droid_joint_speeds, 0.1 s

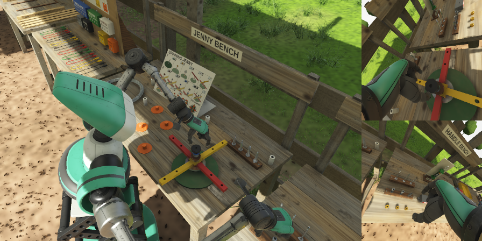R joints 112 76 -72 87 87 -81 6, 555 -442 284, 0 0 -100, 100 9 0, 42, tips 15 7 125, 15 86 125, 6 43 74, -10 41 65, -21 39 59. L joints 144 41 -117 124 84 -55 63, 469 41 194, 1 0 -100, -92 39 -1, 40, tips 15 -9 124, 16 -85 126, 6 -43 74, -10 -40 66, -22 -39 60. Torso joints 185. Base. Camera 199 -746 1081, 17 72 -67, 97 -22 0

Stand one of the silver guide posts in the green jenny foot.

[-0.03, 0.02, -0.02, 0.02, 0.00, 0.04, 0.00, 0.57, 0.000, 0.000, 0.000, 0.000, 0.000, 0.000, 0.000, 0.000, 0.000, 0.000, 0.000, 0.000, 0.000, 0.000, 0.000, -0.25, -0.27, -0.14, -0.65, -0.15, 0.05, 0.09, 0.58, 0.000, 0.000, 0.000, 0.000, 0.000, 0.000, 0.000, 0.000, 0.000, 0.000, 0.000, 0.000, 0.000, 0.000, 0.000, 0.012, 0.000, 0.000, 0.00]
